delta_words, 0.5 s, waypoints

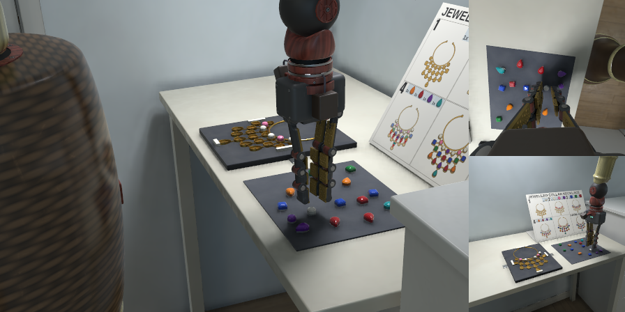R 95 415 829, 0 100 0, -89 0 -45, 19. Camera 1246, -2 39 92, 100 6 0

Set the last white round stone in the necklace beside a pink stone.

R left 1 down 22 away 3
